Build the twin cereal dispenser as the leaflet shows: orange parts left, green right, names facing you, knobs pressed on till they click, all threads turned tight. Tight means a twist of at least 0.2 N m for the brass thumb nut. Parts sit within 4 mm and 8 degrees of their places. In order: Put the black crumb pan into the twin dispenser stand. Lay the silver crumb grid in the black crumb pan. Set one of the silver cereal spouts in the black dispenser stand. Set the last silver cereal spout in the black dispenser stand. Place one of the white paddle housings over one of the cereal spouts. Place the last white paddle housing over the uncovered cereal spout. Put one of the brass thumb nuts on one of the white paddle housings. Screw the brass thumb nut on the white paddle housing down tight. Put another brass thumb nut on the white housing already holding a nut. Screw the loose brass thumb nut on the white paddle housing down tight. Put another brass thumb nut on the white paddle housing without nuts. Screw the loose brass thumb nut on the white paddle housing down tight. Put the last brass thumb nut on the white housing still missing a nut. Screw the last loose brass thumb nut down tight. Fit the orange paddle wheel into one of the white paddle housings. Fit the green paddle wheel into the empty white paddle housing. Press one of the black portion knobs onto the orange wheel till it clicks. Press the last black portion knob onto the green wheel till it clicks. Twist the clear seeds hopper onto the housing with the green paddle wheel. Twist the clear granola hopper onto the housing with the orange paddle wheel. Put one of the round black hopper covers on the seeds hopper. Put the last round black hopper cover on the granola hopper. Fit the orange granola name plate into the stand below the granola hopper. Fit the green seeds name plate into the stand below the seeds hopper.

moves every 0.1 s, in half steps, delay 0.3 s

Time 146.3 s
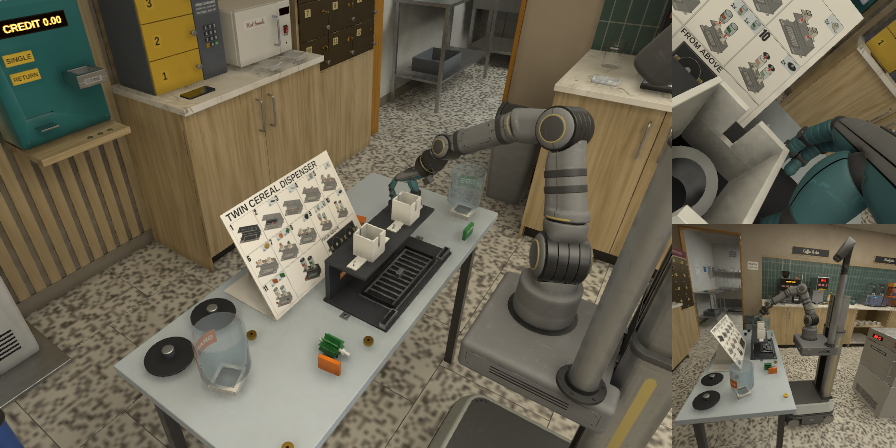C535 R546679543500600500419500559051t519506604i521569605m506569605e614598477

R532502497t492496500
R529502485t494493501
R522502478t497491501
R510502473t500490501
R502500472t503491500
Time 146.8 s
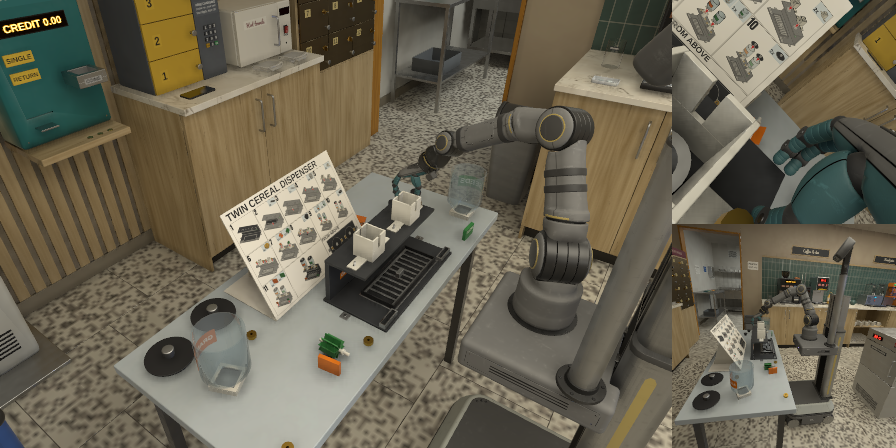C535 R551679547500600500419500559039t510517604i521569605m506569605e617597477

R504500478t505495500
R508500481t506498500
R511500491t504502500
Rt502503500
Rt501503500
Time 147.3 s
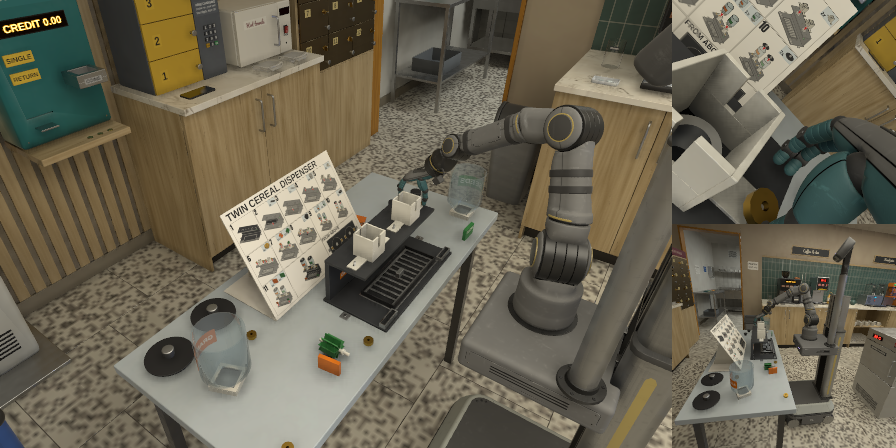C535 R554679541500600500419500559051t510505605i521569605m506569605e618595473

hold
hold
R484500499t500501500
R470500501
R462500501
R466498507
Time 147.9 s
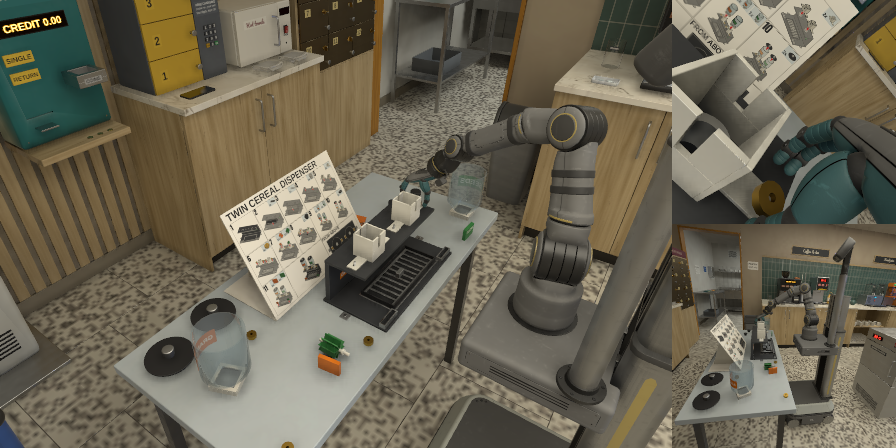C535 R555679540500600500419500559048t513508605i521569605m506569605e618595472

R473498514
R478498522t500505500
R488500529t498507500
R499500532t496508500
R513500531
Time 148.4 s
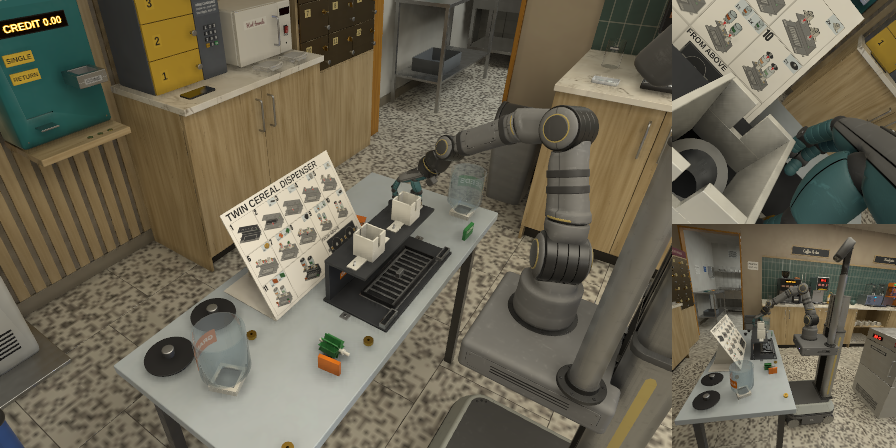C535 R548679541500600500419500559053t515504605i521569605m506569605e614596475

R524500524t492504499
R531500511t492500499
R532502499t493496500
R527502488t496493500
R520500480t499493500
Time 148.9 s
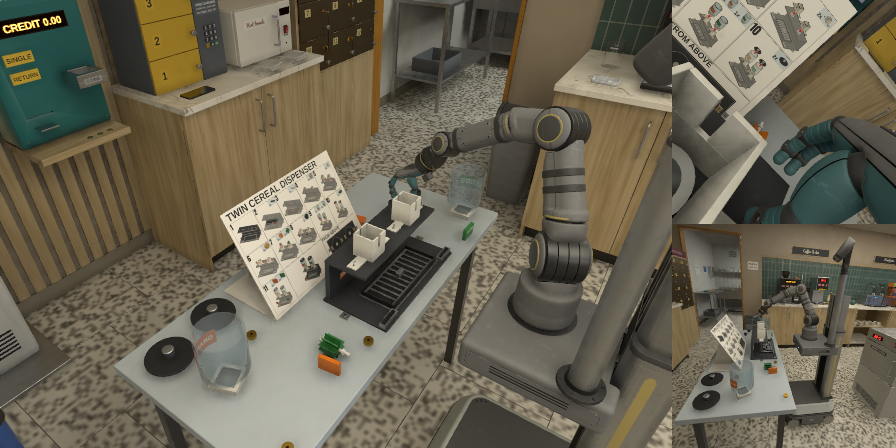C535 R549679547500600500419500559040t514516604i521569605m506569605e615598478

R510500473t502493500
R500500472t503495501
R488500477t505496501
R479498484t505499501
R473498492t505501500
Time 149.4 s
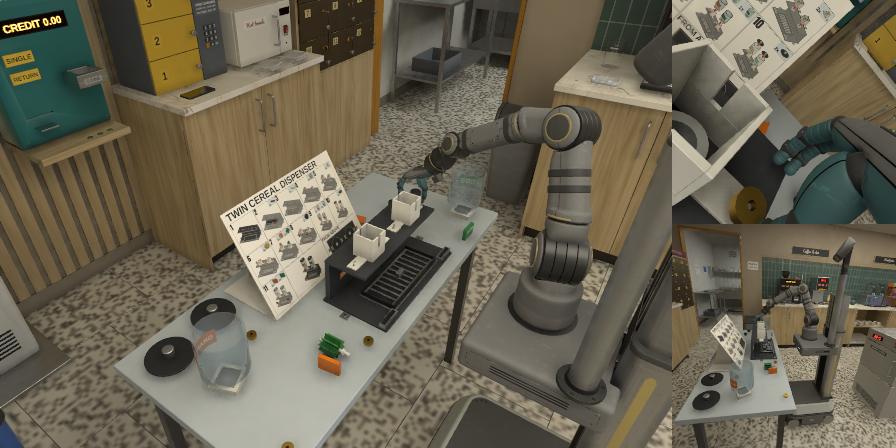C535 R554679543500600500419500559048t507509604i521569605m506569605e618596474

R472500500t504503500
R475500512t503505500
R478500522t501506500
R488500529t499506500
R499500532t497507500
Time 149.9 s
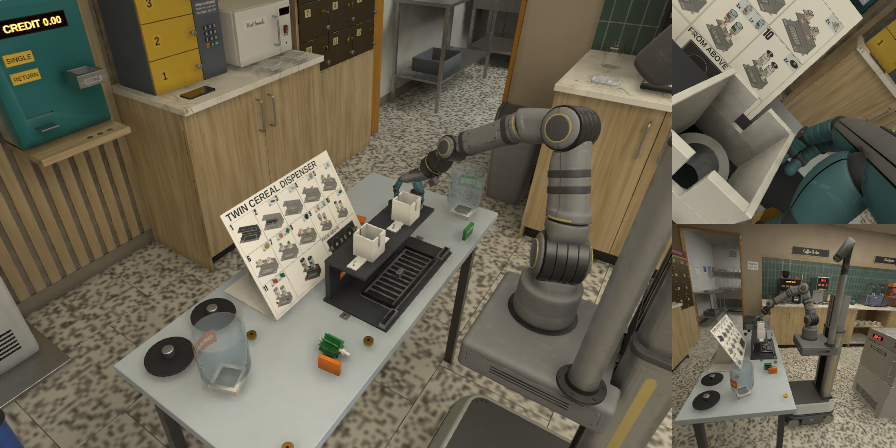C535 R549679541500600500419500559052t515505604i521569605m506569605e615596474

R513500529t495506500
R524500524t492503500
R531500509t492500500
R532502499t493496500
R527502486t495493500
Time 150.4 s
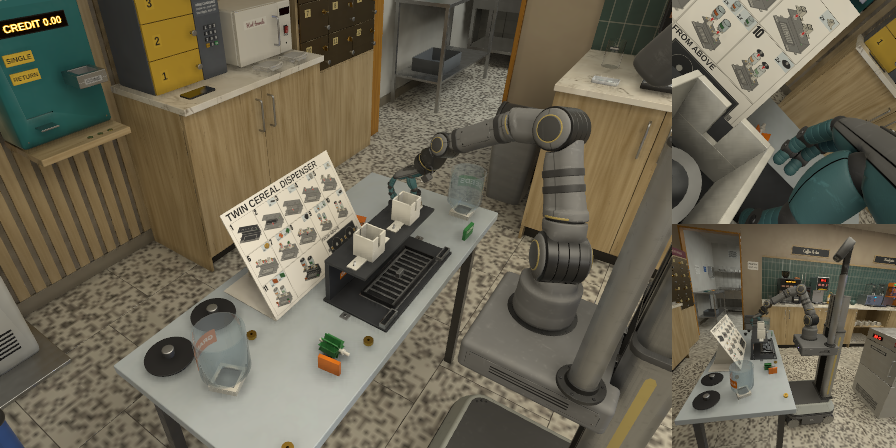C535 R547679546500600500419500559043t518514604i521569605m506569605e614598478

R522502478t497491500
R512502473t500490501
R502500472t503491501
R488500475t505493501
R480500482t506497500
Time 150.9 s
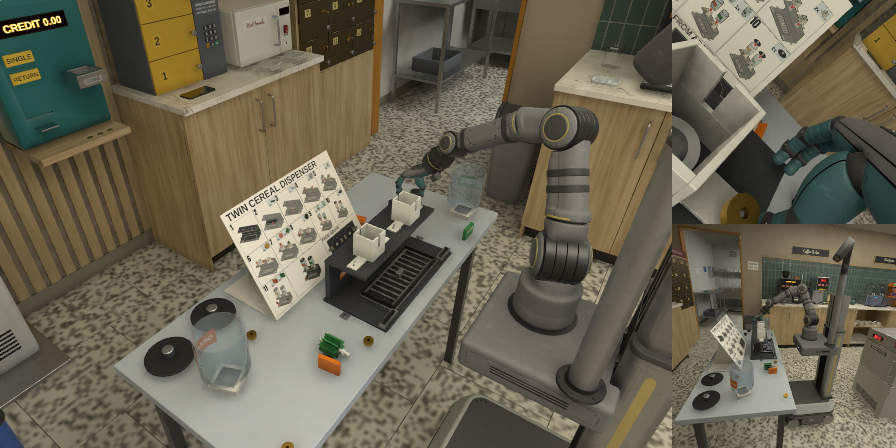C535 R553679545500600500419500559044t507513604i521569605m506569605e617596475

R473500490t506500500
R474500500t504502500
R475500512t503504500
R480500520t501505500
R488500529t499506500
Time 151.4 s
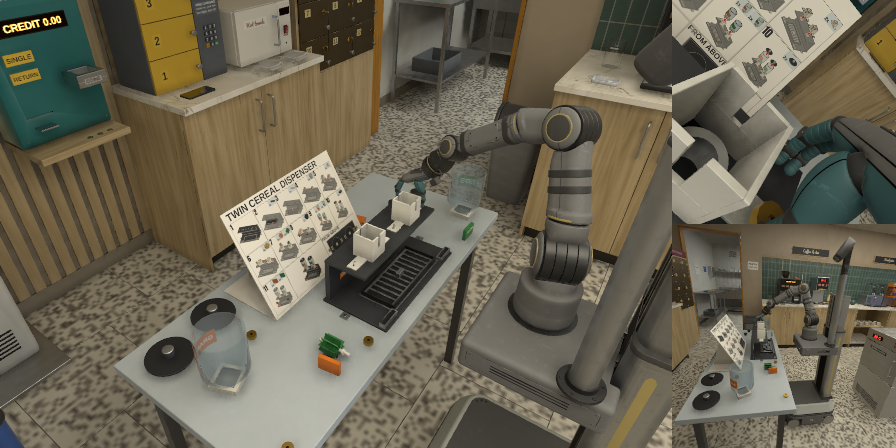C535 R550679540500600500419500559054t513503604i521569605m506569605e615596474

R497500532t497507500
R513500531t495507500
R524500524t492506500e521508512
R533500511t490502500e524502502
R532502499t491498500
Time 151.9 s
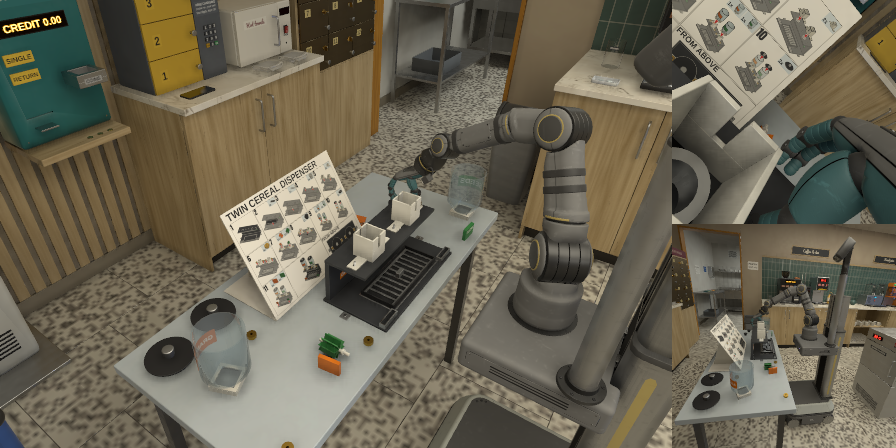C535 R546679545500600500419500559048t520508604i521569605m506569605e614598478

R527502486t493494500
R522502478t497491500
R517500468t500490500
R515500465t503490500
R508500471t504493500
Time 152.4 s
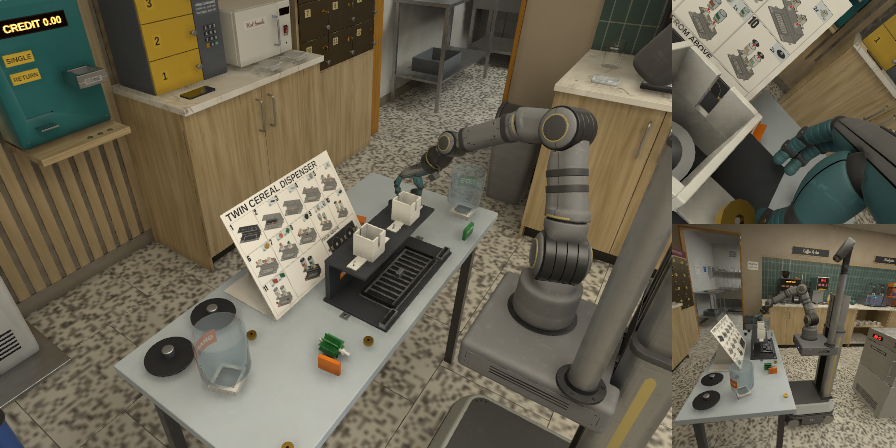C535 R552679546500600500419500559040t508517604i521569605m506569605e618597476

Rt504497500
Rt503502501
hold
hold
R486500501
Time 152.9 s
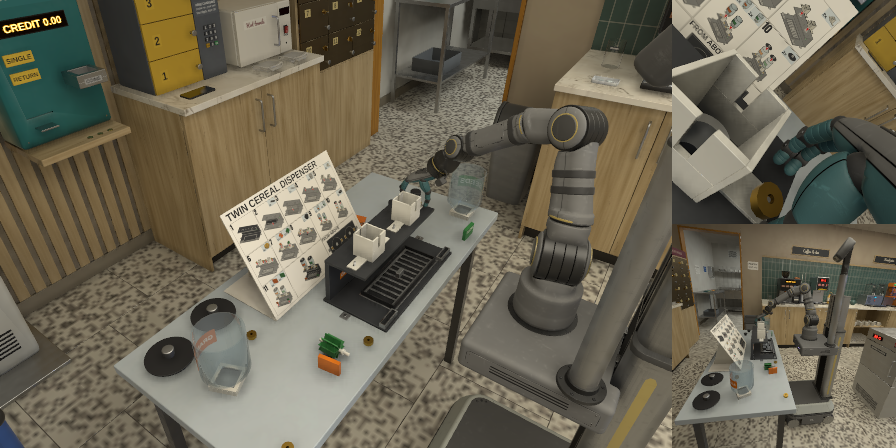C535 R555679540500600500419500559051t511506604i521569605m506569605e619595472

R470500501
R464500503
R466498507
R473498514t500504500
R478498520
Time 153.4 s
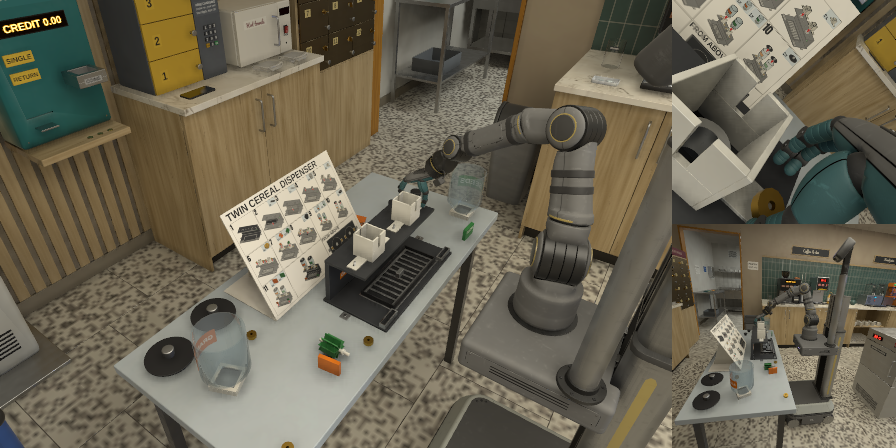C535 R552679540500600500419500559050t512507605i521569605m506569605e617596474

R486500529t498508499
R499500534t497508499
R513500531t494507499
R526500524
R531500507t494500500
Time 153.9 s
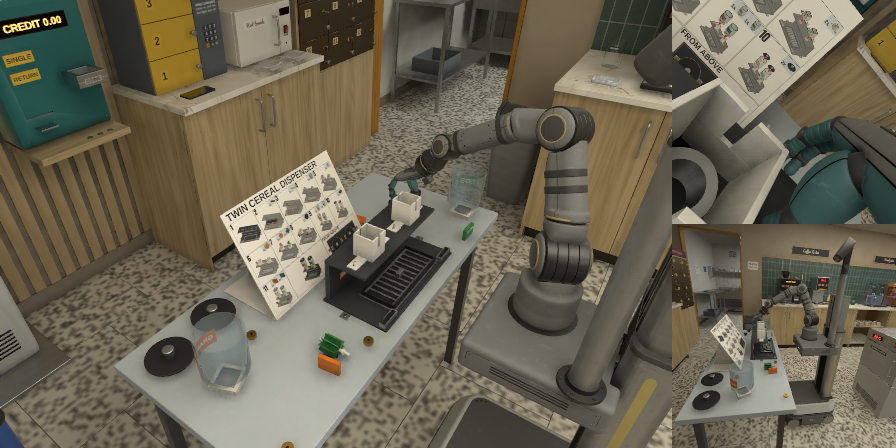C535 R546679543500600500419500559049t518508605i521569605m506569605e614598478

R532500497t496497500
R533500487t498495500
R534502481t500493501
R522500472t502493501
R503500466t503496501
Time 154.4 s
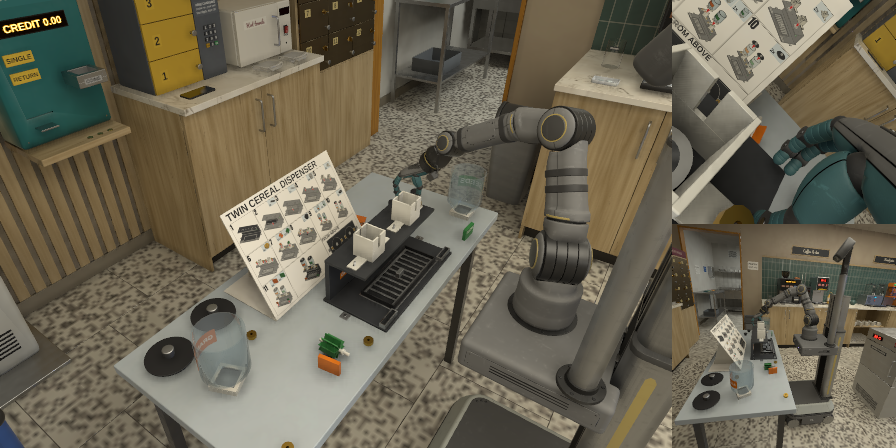C535 R552679547500600500419500559041t509516603i521569605m506569605e618598477

R494500472t503499500
hold
hold
hold
R484500499
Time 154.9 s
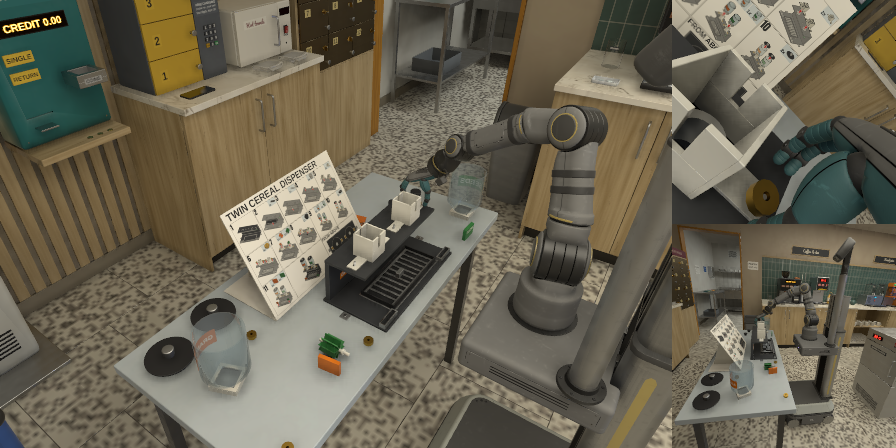C535 R555679540500600500419500559048t512508605i521569605m506569605e619595472

R470500501
R462500501
R466498507
R471498513t501504500
R476498520t500507500
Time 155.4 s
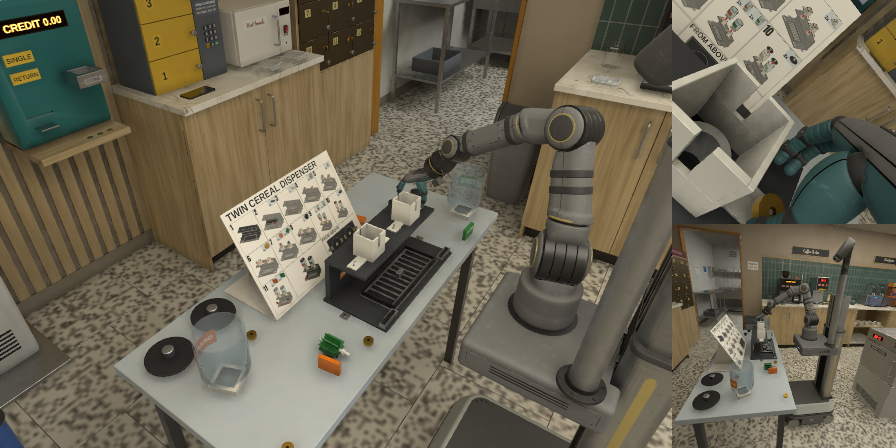C535 R551679540500600500419500559052t512505604i521569605m506569605e617596473

R477500516t499508500
R481500508t497508500
R495500488t496506500
R512500473t499500500
R531500469t500498500
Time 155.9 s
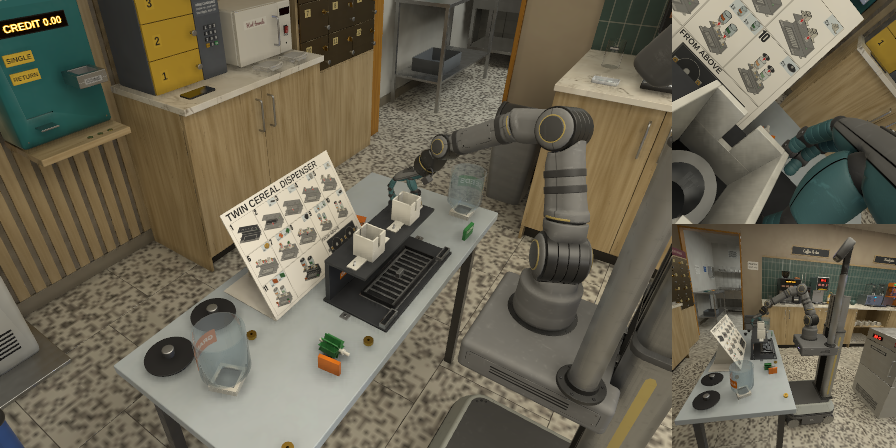C535 R545679543500600500419500559047t514510604i521569605m506569605e614597477

R540500480
R544500500
R540500517t500499500
R526500518
hold
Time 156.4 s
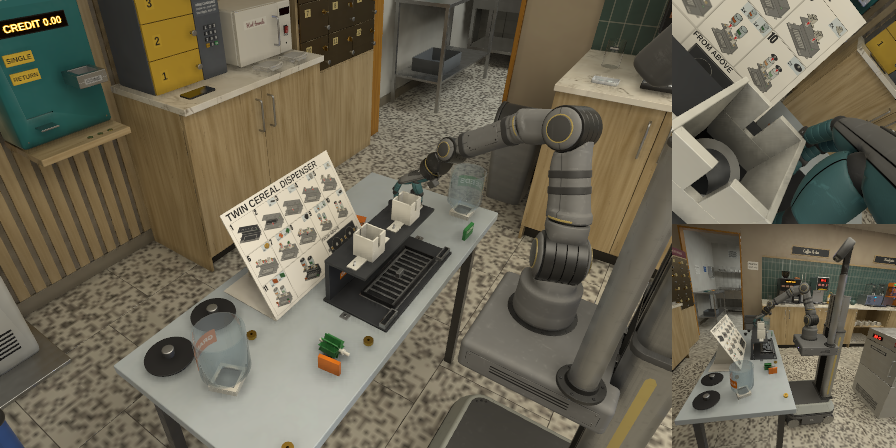C535 R551679538500600500419500559047t512510604i521569605m506569605e617595471

hold
hold
R504500498t500502500i499498500m500497500
R508500495t501504500m500498500
R510500495t500502500m500498500
R508502495500494500500t500501500
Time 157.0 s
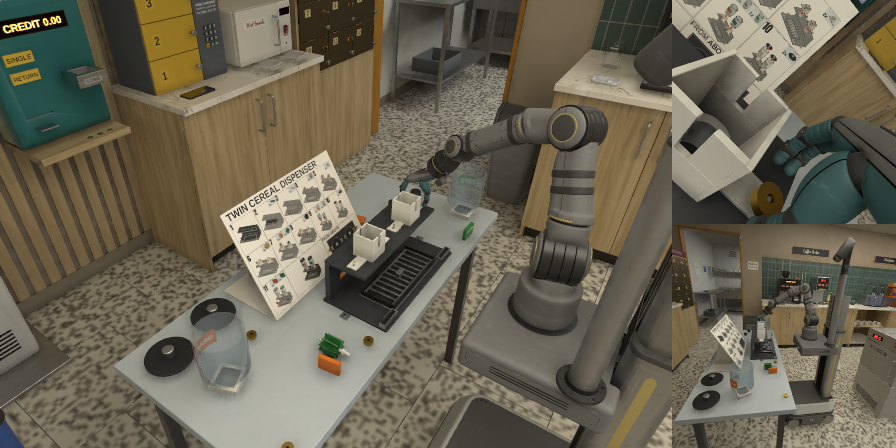C535 R555679540500600500419500559047t512510604i520569605m506569605e619595472

R504502498500462500500t500506500i500497500m500497500
R502500500500424500500t500502500i500498500m500498500e564544567
R502498504500398502500t500502500
R502498504500398502500t500507499i500496499m500496499
R500500502500428502500t500501500i500499500m500499500
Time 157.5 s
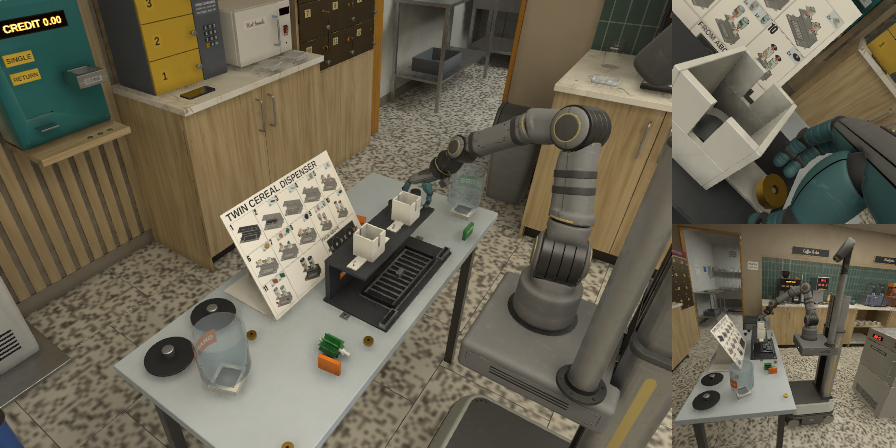C535 R556680539501600500412500548039t513514604i520566605m506566605e624598476

Rt500506499i500496499m500496499
R500500500t500497501i500500501m500500501
hold
hold
R498500500498500498500t500498500m500501500
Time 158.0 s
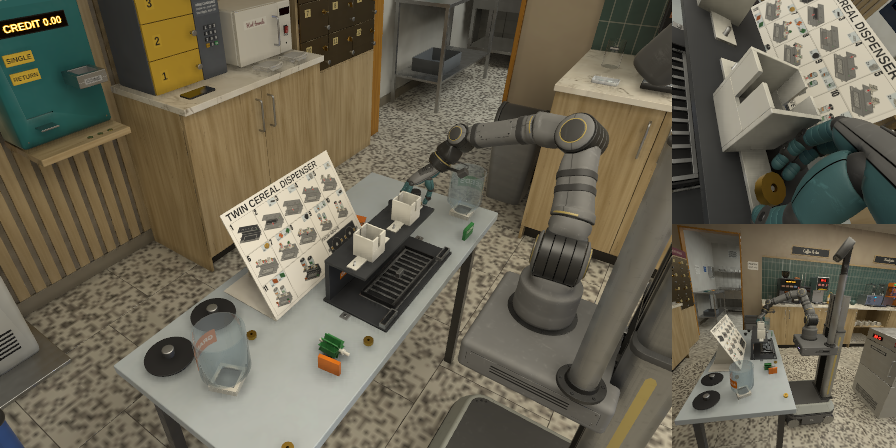C535 R556680539499600501400499493031t513519604i520562605m506562605e631608488

Rt500504500i500496500m500496500
Rt500509500i500493500m500491500
Rt500511500m500489500
Rt500506500i500493500m500494500
Rt500500499i500498499m500499499
Rt501515495i499492497m499493496
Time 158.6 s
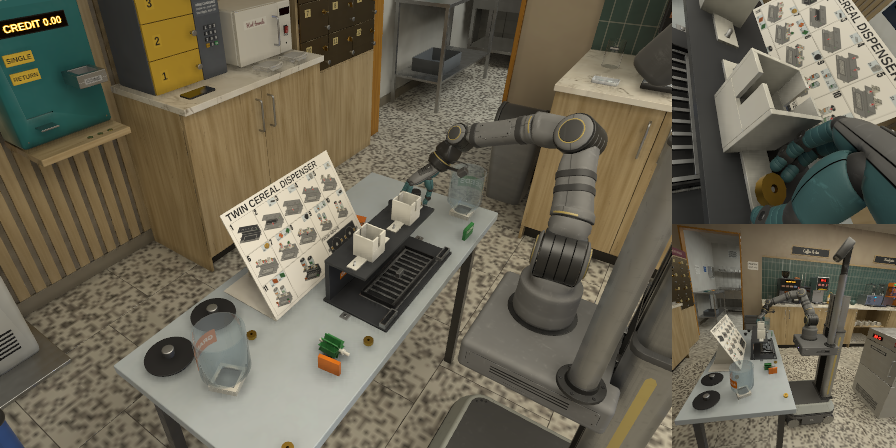C535 R556680539500600500400500493025t513521605i520559606m506558606e630608488

Rt503528488i498486495m499486493
Rt503529487i498486495m499486494
R498498500500508500500t503527489m500488495
R498498500500546500500
R498498500500588500500t504528488i498485495m500488495
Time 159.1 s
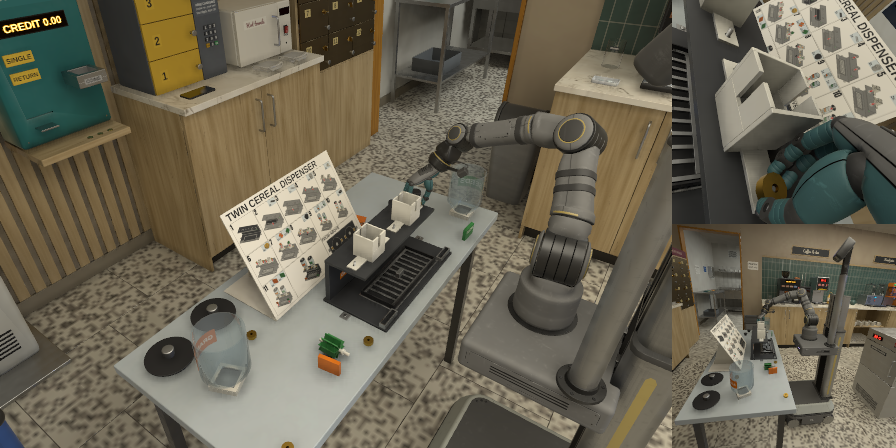C535 R557680539500600500400500493016t513525604i520555605m505553604e630608488

R498500498500620498500i498486495
R498502498500626498500t505530486i498485495m499487494
R500502500502612498500t506532484
R500500500502592500500i498485494m499486493
R498498500502576500500t507530486m499486494
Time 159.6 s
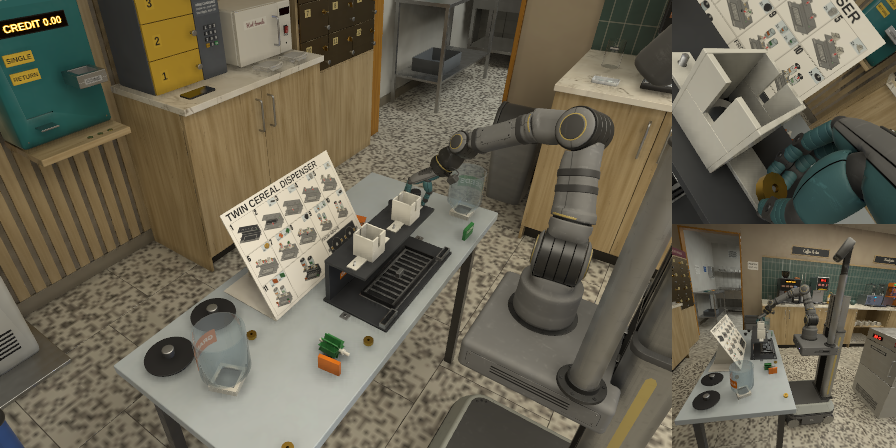C535 R557680539501600499416501554016t510525604i519554605m505553604e621596473

R498498502502562500500t507529487i498485495m499487494
R498498502502540500500t507528488i498486496m499488495
Rt507526489i498488496m500489495
Rt507524490m500490496
Rt507522491i498490496m500491496
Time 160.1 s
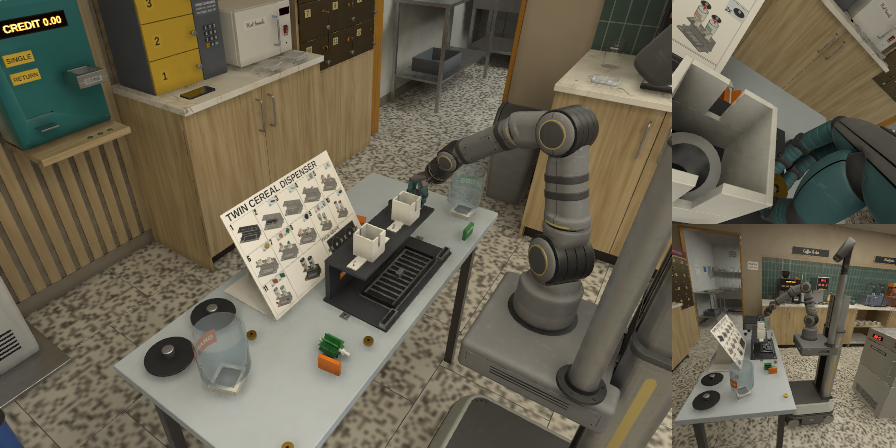C535 R556680539500600500459500591015t510526604i520554605m504553605e608592462

Rt507520493m500492497
Rt504513496i499494498m500495498
Rt500502500i500499500m500499500
Rt499500500i500501500m500501500
Rt500499500i500501500m500502500
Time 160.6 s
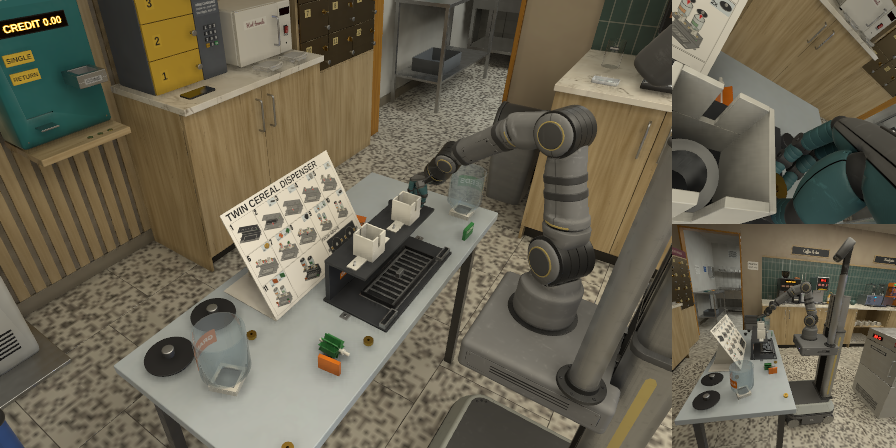C535 R557680539500600500461500592016t511525604i520554605m505553605e607592462

Rt500499499i500502500
Rt500499499i500503500m500503500
Rt501493500i500507500m500507500
Rt502492500m500507500
Rt502495500
hold
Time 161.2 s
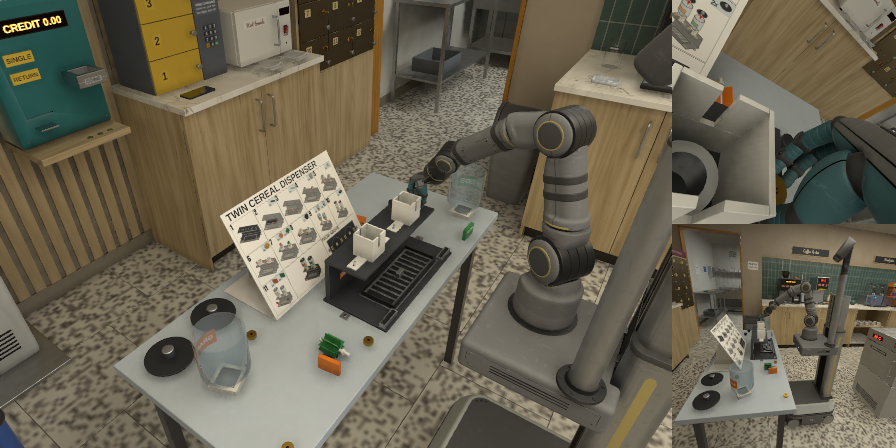C535 R556680539500600500461500592025t510520604i520558605m505557605e607592462

R500500500500490500500t501501500
R500502500498468500500
R500502500498446500500
R500500502500432500500e552510540
R500500502500416500500
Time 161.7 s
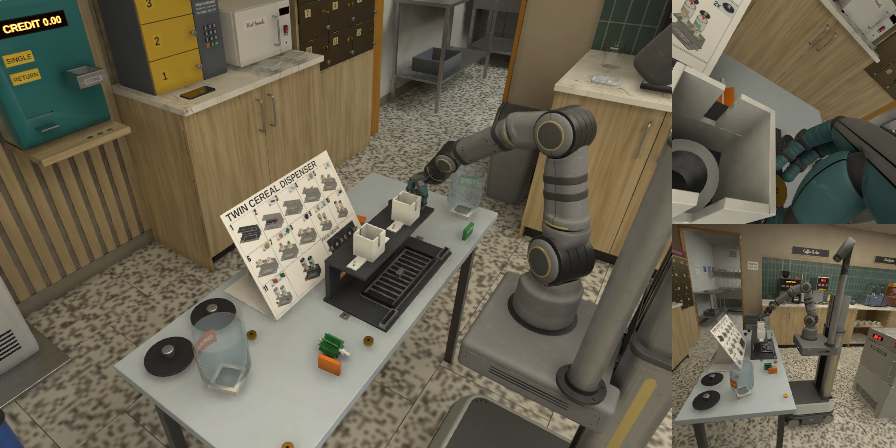C535 R556680539500600500455500589034t512516604i520562605m505562605e608592462

R498496502500394502500
R498494502498376504500
R498494504500370504500
R502498504500396504500
R502502502500440502500
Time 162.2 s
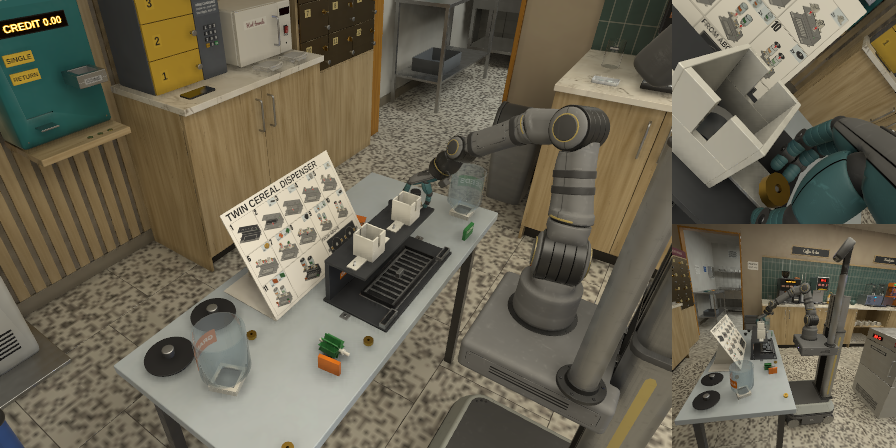C535 R556680539501600500408501539034t512516604i520562605m505562605e624598477

hold
hold
Rt500505500i500494500m501495500
Rt500511500i500489500m501489500
Rt501505500i500498500m500498500
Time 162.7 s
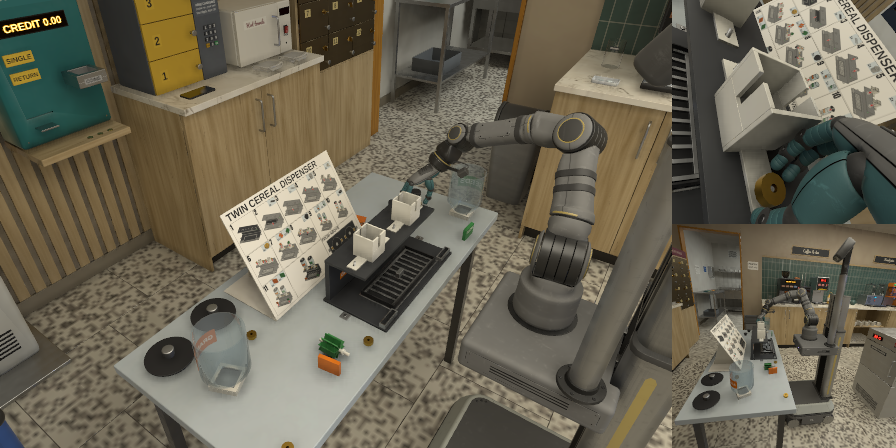C535 R556680539500600500400500493034t512516604i520562605m505562605e630607488

Rt502518495i499492498m499492497
Rt504530487i498486495m499487494
Rt505536481i498482493m499483492
R496498500500528500500t504534482
R496498500500574498500t504535481i497482493m499483492
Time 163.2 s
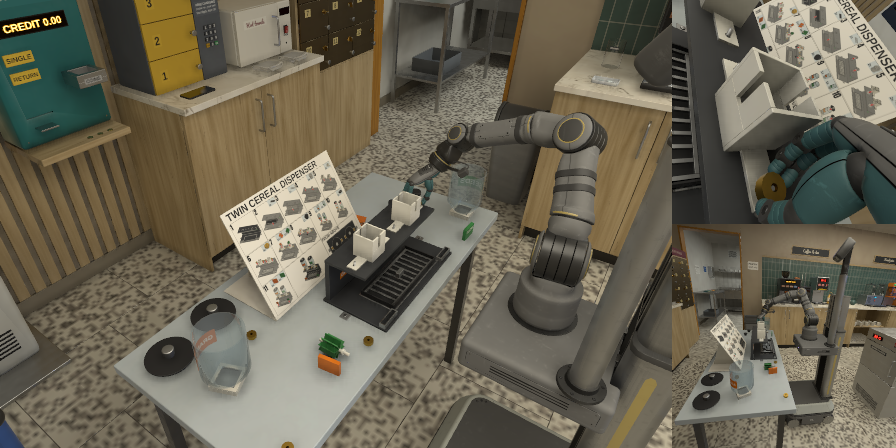C535 R557680539500600500400500493017t513525603i520555605m505554604e630607488

R496500498500612498500
R496502500500628498500
R498502500500620500500m503486493
R498500502500600500500t508533483i496484494m503487494
R498500502502582500500t510531484i496485494m502487494
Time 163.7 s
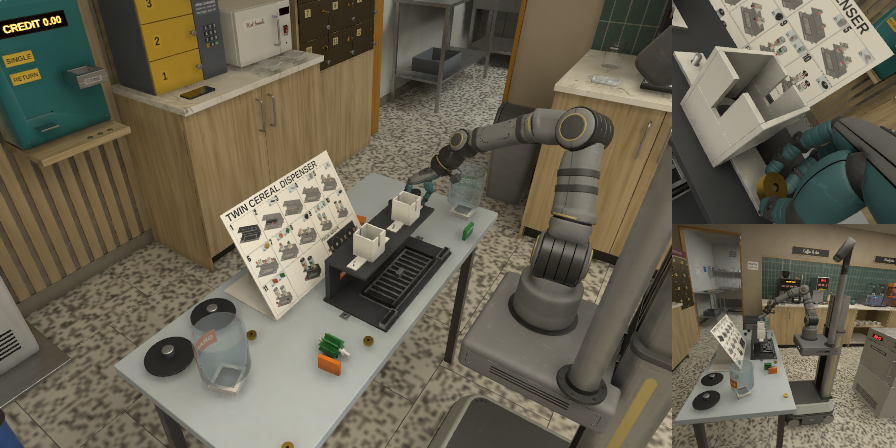C535 R557680539501600499412501547013t509527603i522552604m501551603e622596474

R498498502502572500500t511528487i495487495m500487494
R498498504502550500500t512526489i495489496m501489496
R500498504502528500500t513524490i496490496
Rt513523491
Rt513523491m499491496
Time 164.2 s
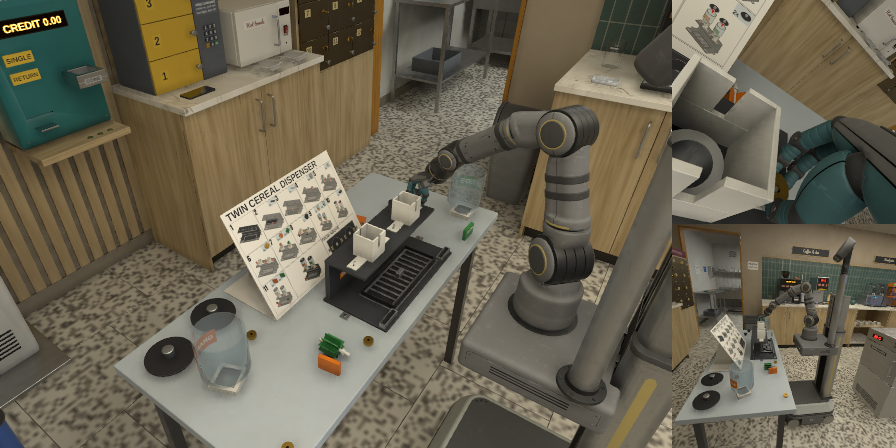C535 R556680539500600499457501590013t506527603i521552604m505554604e608592462

R496500500500500500500t512522491i497489496
hold
Rt512525490i497487496m500490496
Rt511522491i498489496m500492496
Rt504509498i499496499m500497499
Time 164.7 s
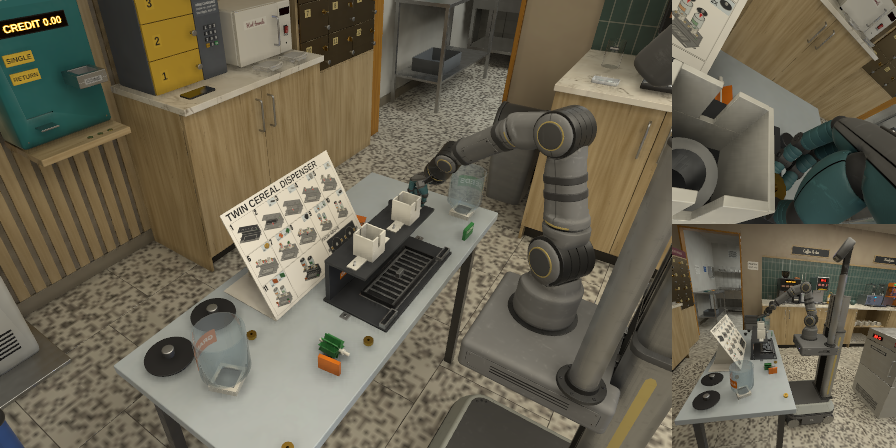C535 R557680539500600500461500592014t508526603i520553605m505552604e607592461

Rt500499500i501500500m499500500
Rt500499500i500501500m500501500
R498500500t501499500i500502500m500502500
Rt501499500i500503500m500503500
Rt502495500i500505500m500506500
Rt504491500i500506500m500508500
Rt505493501m500505501
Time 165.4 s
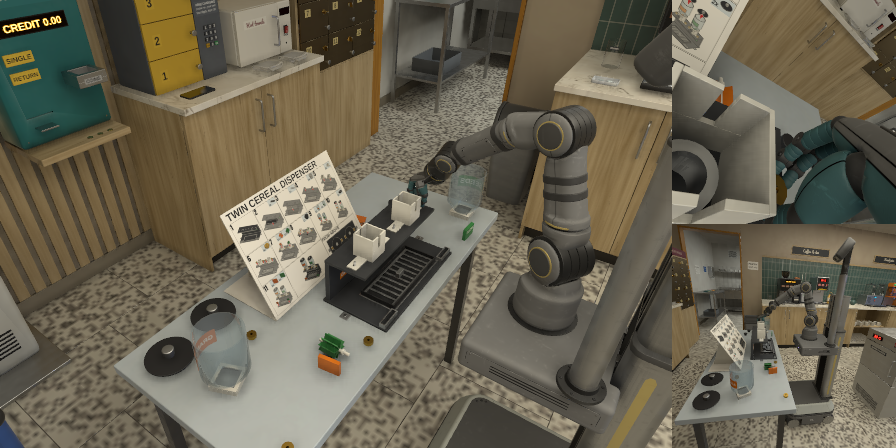C535 R556680539500600500461500592020t507523603i520556605m505555604e607592461

Rt503497501i500503500m500503501
R500500502500498500500t502500501
R500500500498478500500
R500500500498454500500
R502500502500438500500
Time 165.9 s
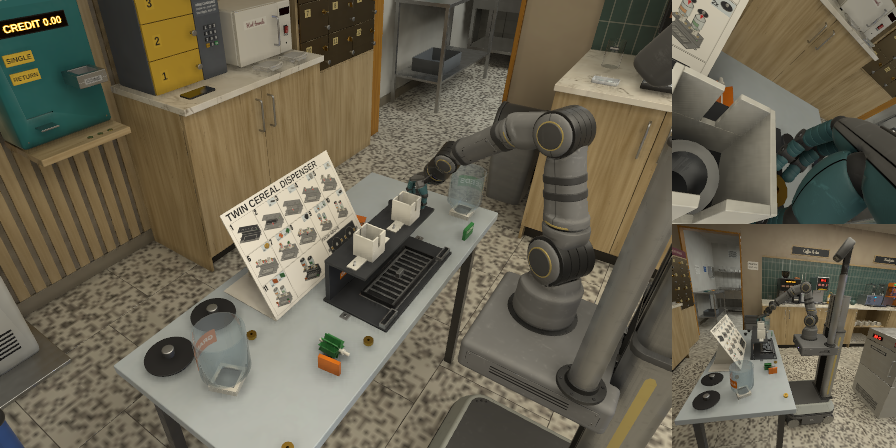C535 R556680539500600500461500592034t512516604i520562605m505562605e607592461

R500500502500428500500m501500500e558512549
R498500502500406502500
R498496504500386504500
R498494504500372504500
R500496502500378502500
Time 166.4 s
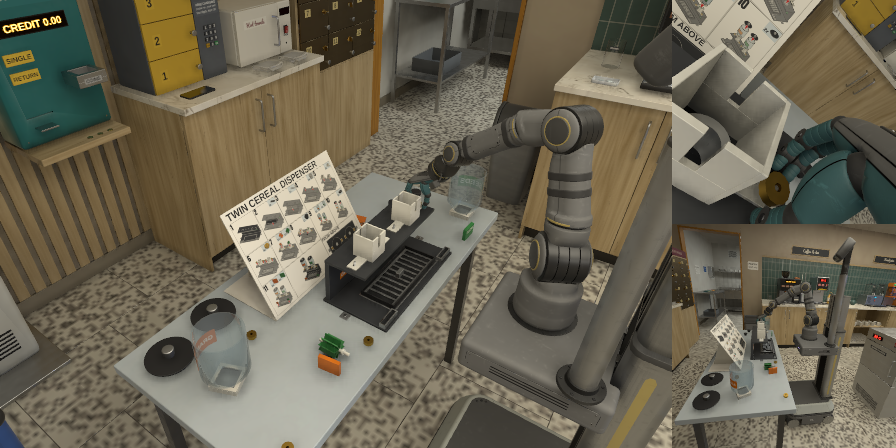C535 R556680539502600499423502564034t512516605i520562605m506562605e617594470

R502500502500418502500
R502502502498460500500
hold
Rt500504500i500497500m500497500
Rt500506500i500492500m500491500
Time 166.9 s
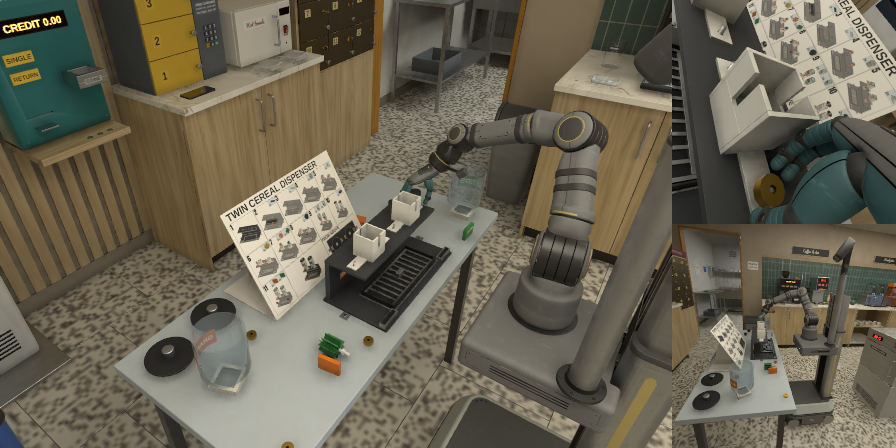C535 R556680540500600500400500494034t512516605i520562605m506562605e630606487

Ri500490500m500490500
Rt500505500i500496500m500495500
Rt500505500i500501500m499500500
Rt500501500i500499500m500498500
R500500500t502515495i498490497m499490496
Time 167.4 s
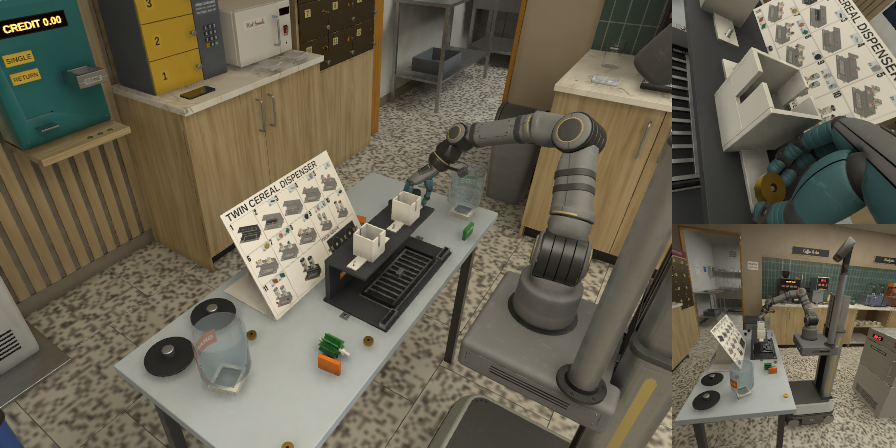C535 R556680539500600500400500493021t512522605i520555605m506555606e629607488

Rt503529487i497482494m499483492
R500500500500510500500t505537480i497479491m499480489
R498498500500550500500i497480492
R496498500500594500500i496479491m501483491
R496500498500622498500t505534482m504486493
R498502500500626498500t507532484i498480492m504487494
R500502496500610500500t508529486i503483494m500488494
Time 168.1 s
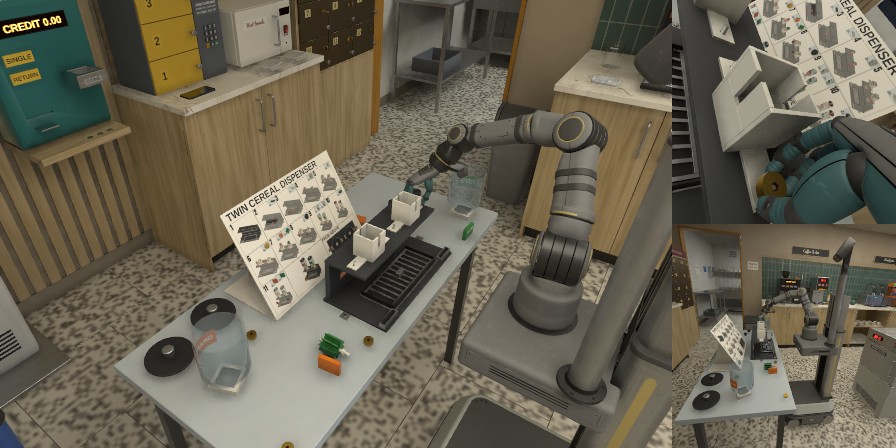C535 R557680539500600499400500510013t511526604i521554605m500549603e627602482

R502500496502590500500t511525490i501487496m498489496
R502500496502578500500t513519494i499491497m499491497
R500498498502562500500t515510497i498494498m500496498
R496496496502538500500t515506499i498494498m500498499
Rt513503500i498495498m500499499
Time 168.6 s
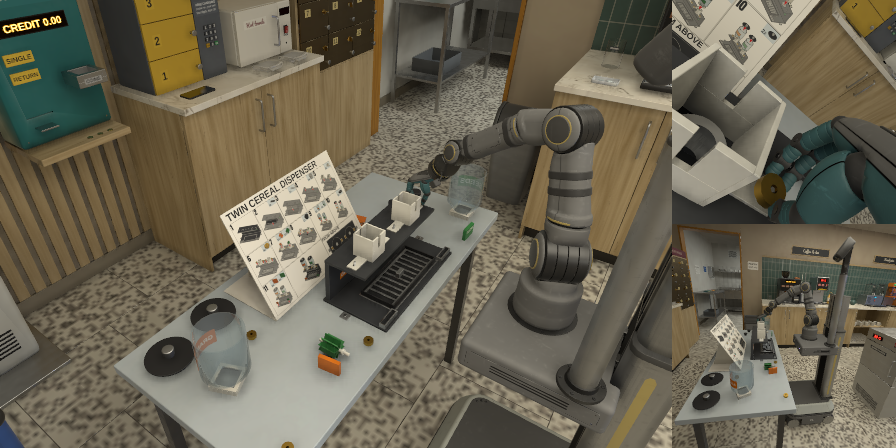C535 R557680540500600499442501581010t503528602i521552605m505550604e610592464

Rt509503500i499496499m500498499
R494498497t509507498i499494498m500496498
Rt509513496i499491497m500494497
Rt509511497i499492498m500495498
Rt509502500i499499499m500502500
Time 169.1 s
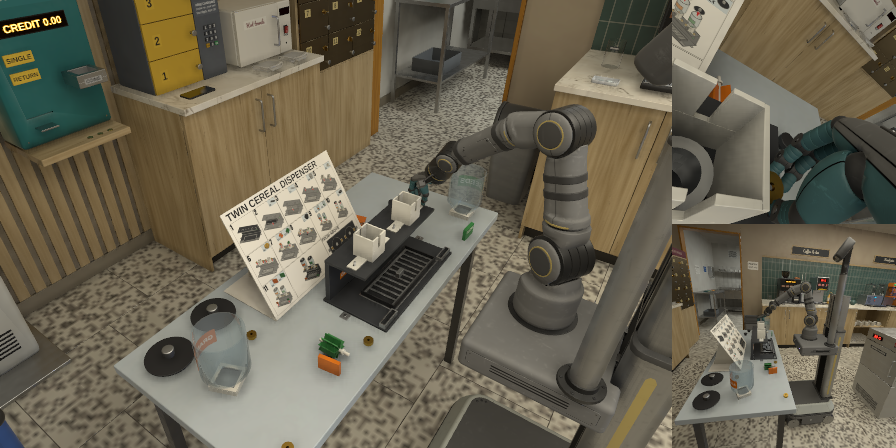C535 R557680540500600500461500592011t504528602i520553605m505550604e607591462

Rt508491502i500507500m500510501
Rt508487502i500509500m500512501
Rt510487502i500509500m500511501
Rt506491501i500505500m500505500
Rt502497500m500502500
hold
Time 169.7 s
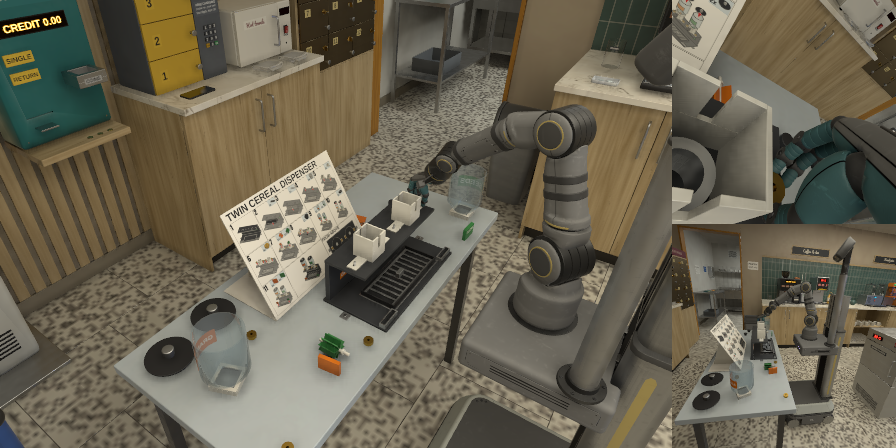C535 R556680539500600500461500592027t510520604i520560605m506559605e607591461

R500500500498488500500t499501500
R500500500498466500500
R500500500498444500500e538506527
R500500502500432500500
R500500502500414500500
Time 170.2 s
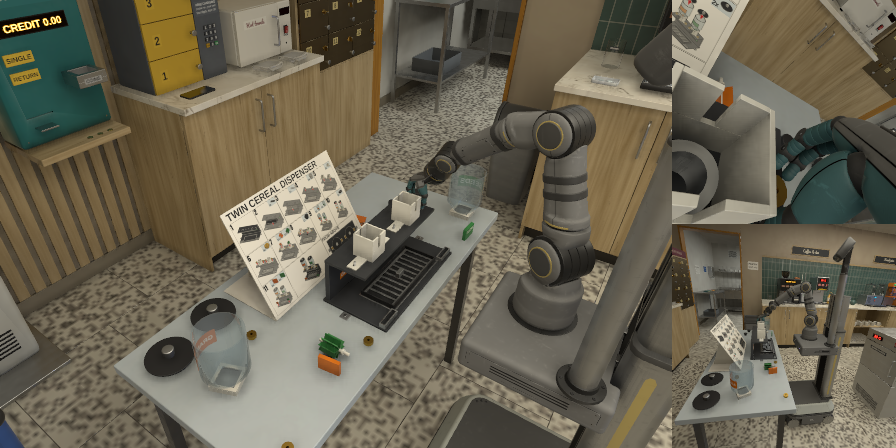C535 R556680539500600500457500590035t513515604i520563605m506563605e608592462

R498498502500392502500
R498496502498376504500
R498494504498370504500
R500498502500400504500
R502502502500444502500
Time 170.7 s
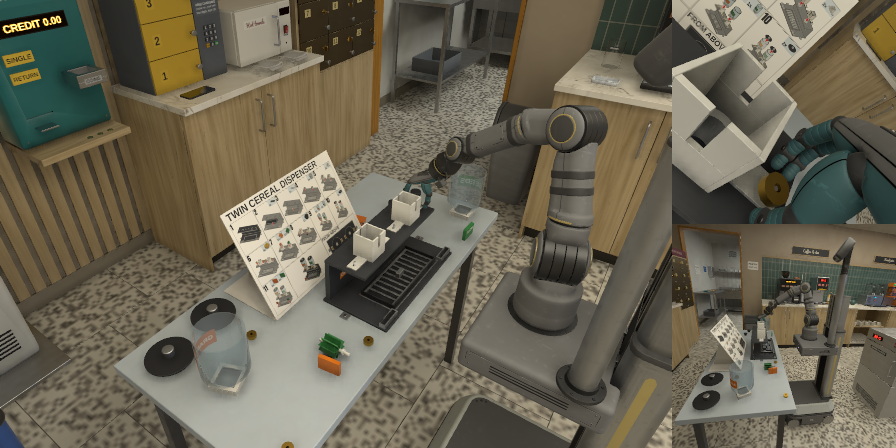C535 R556680539502600500411502546035t513516604i520563605m506563605e623598477

hold
Rm500499500
Rt500506500i500494500m500494500
Rt500511500i500489500m500489500
Rt500502500i500498500m500499500
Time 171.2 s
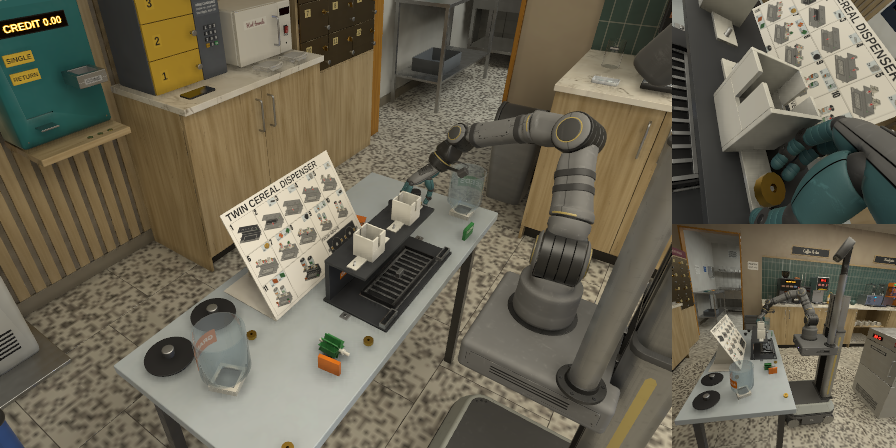C535 R556680539500600500400500493035t513516604i520563605m506563605e629606487

Rt501512497i499495499m499495498
Rt502526490i498489496m499488495
Rt504536483i497482494m499482492
Rt504533484
R498498500500502500500t504534482i498483494m500484493
